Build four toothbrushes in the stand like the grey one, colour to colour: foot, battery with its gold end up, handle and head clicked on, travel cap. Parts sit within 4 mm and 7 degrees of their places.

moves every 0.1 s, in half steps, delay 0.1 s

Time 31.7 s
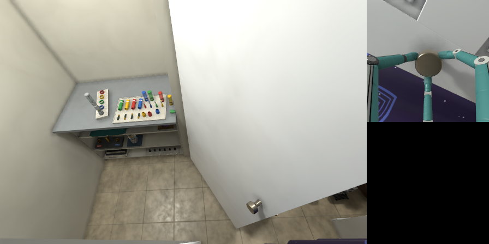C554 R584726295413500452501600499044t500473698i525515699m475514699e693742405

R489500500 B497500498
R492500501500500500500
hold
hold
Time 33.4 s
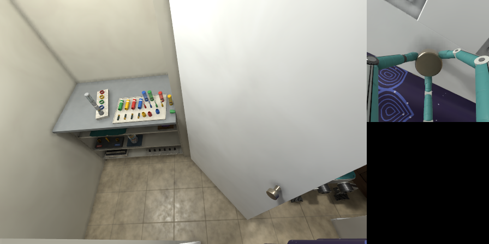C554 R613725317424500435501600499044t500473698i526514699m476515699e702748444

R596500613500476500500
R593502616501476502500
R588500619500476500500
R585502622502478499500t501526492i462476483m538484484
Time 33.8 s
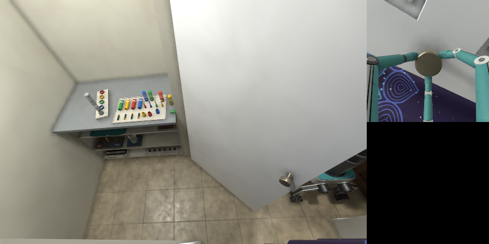C554 R630725335433499425501600498044t500473698i526514699m476515699e713744469

R579500625502478499500
R576500626501478502500
R572500628501478502500i461475482
R566502630501478502500
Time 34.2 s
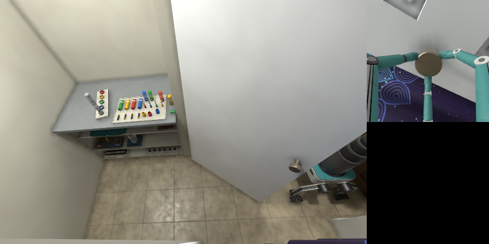C554 R644725355443500418501600499044t500473698i526514699m476514699e732737489

R564500634501478502500
R560502635500476500500i462476483e637458562
R554500638500476500500
R551500639501478502500i461476482
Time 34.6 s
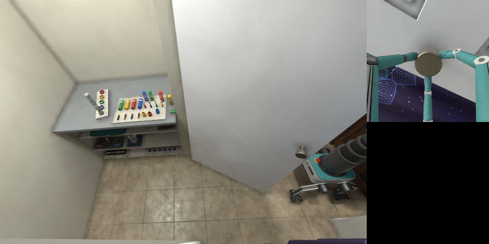C554 R654725373453500412502600499044t500473698i526514699m476514699e749733498

R545500642501478502500
R541502642501478502500
R535502644500478500500e555424539
R532502646500478500500t501527493i462477484m538485485e541428534
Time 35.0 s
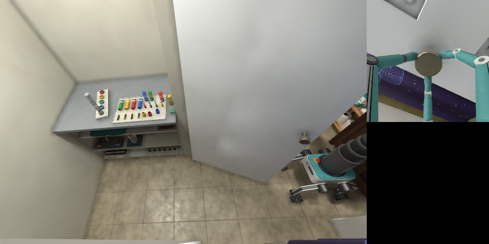C554 R662725396465500406501600499044t500473698i526514699m476514699e764722506

R526500648500478500500i462476483e526434528
R522500650501478502500t501527492i461476482e512444523
R516500650501478502500e495450519
R512500650501478502500e482454519
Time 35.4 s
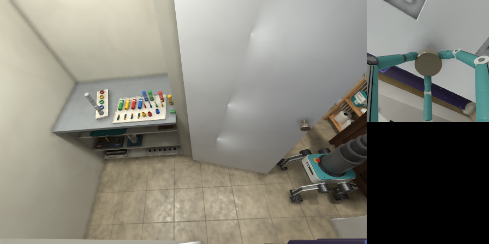C554 R668725419478500403501600499044t500472699i526514699m476514699e770711512

R507500650500478500500e466456517
R503500645500478500500e454460516
R500500633502480499500e447466513
R496500620503482501500e444478507
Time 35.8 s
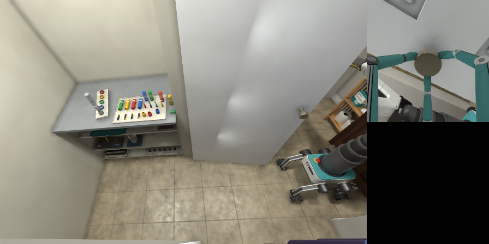C554 R670726445492499400501600499044t500472699i525514698m475513699e764702515

R494500601503486501500e448496501
R495500583503488501500e455510496
R496500554
hold
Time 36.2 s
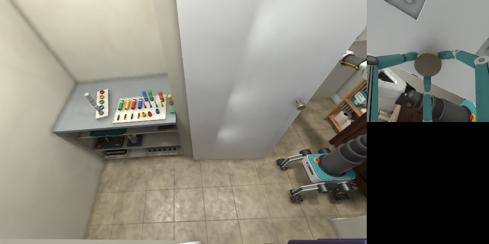C554 R670725460499499400501600499044t500472699i525514698m475513699e757701515

hold
hold
hold
hold
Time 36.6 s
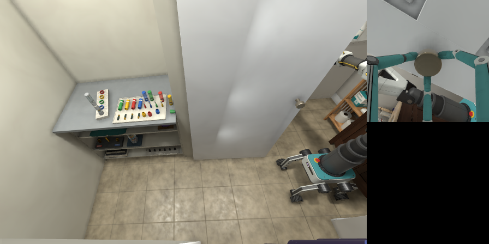C554 R670725461500499400501600499044t500472699i525514698m475513699e756701515

Rt500514496i480487493m520493494
Rt500501500i500500501m500500501
Rt500499500i501500500m499501500
Rt500499500i502500500m500502500
R504498498500500500500t500499499i502500499m500501499
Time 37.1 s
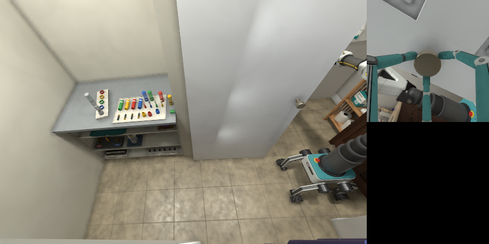C554 R670726461500500400501600500048t500469699i526515699m472514699e756701515

R504498498t500499500i503502500m499501500
Rt500492500i507504500m494505500
Rt500491501i506504501
Rt500494501
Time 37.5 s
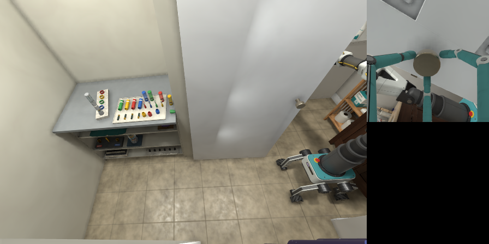C554 R670726461500500400501600500055t500466699i530516699m470516699e756701515

hold
Rt500501500i501501500
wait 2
R504496533
R504494568502500499500
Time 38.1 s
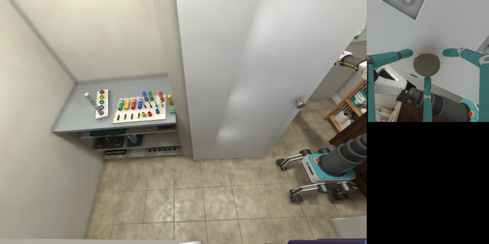C554 R670726462500500400501600500066t500461700i534520699m466519699e756702515

R506484593511498495500
R511468594523494488500
R518442566540490478500
R525420537553488468500
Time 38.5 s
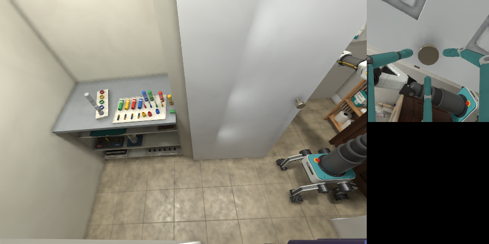C554 R670724476502507400505600507066t500461700i534520699m466519699e753700515

R531406510563490464500e501308522
R536402497565492465500e505292507
R546400491566498466500e519280487
R562396486569502467500e536288467
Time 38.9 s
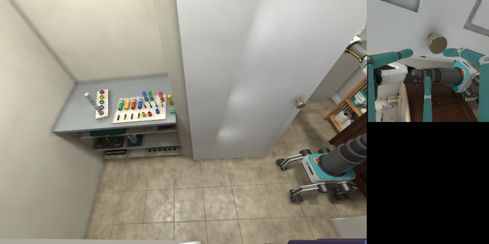C554 R676710479513542410525586544066t500461700i534520699m466519699e753662518

R580394482571512467500
R599396482569520467500
R620406484566532471500
R640418486561542475500
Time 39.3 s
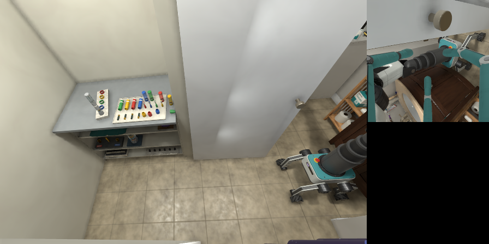C554 R688697478517568429542561568066t500461700i534520699m466519699e762635511

R654440491555552480500e679400395
R657464494548560485500e698462404
R639490502540558491500e682510426
R608508507531550497500e648532443
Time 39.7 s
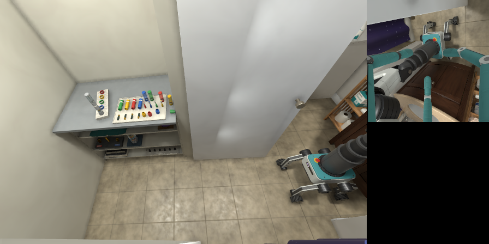C554 R714689478505588452570531564066t500461700i534520699m466519699e798615489

R568514509521534497500e592528466
Re544518485
R512504501505506498500
hold
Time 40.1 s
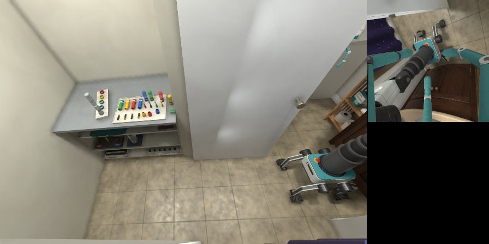C554 R723692480499592460580525555066t500461700i534520699m466519699e810619484

hold
hold
hold
hold
R498498496
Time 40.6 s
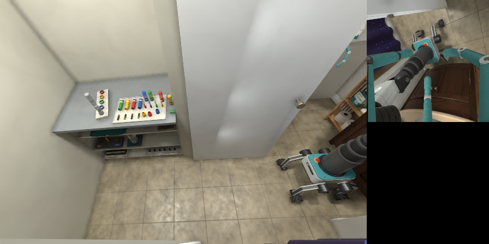C554 R723692480500592461580524555066t500461700i534520699m466519699e810618484

hold
hold
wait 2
B500500498
B502498491
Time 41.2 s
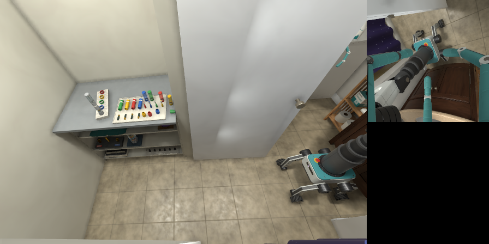C554 R722692480500592461580524556066t500461700i534520699m466519699e810618484

B505494478
B508490463
B510487450
B512484439
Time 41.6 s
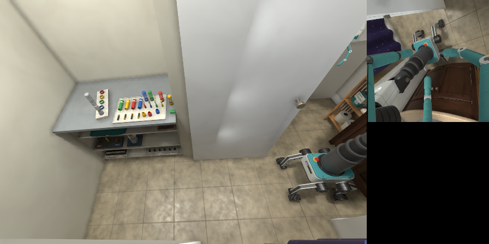C554 R727692484497592461583524551066t500461700i534520699m466519699e814618484

B514482431
B515481425
B516481423
R500496496 B515481424
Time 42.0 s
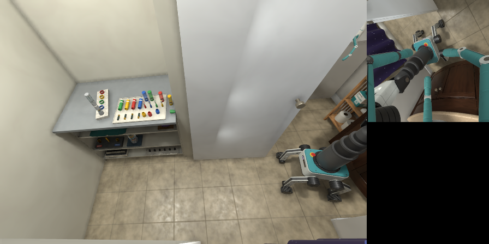C554 R747692501489592462592524531066t500461700i534520699m466519699e834619480

B515482427
B513483434
B512485443
B509488455
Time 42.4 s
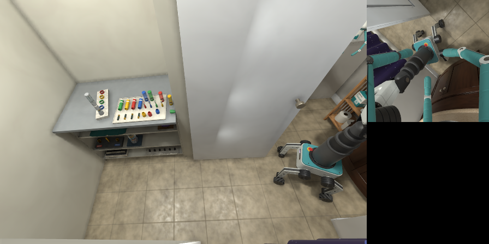C554 R767692512481592465596524512066t500461700i534520699m466519699e848618474

B507492468
B503496482
B501502491
B499510487
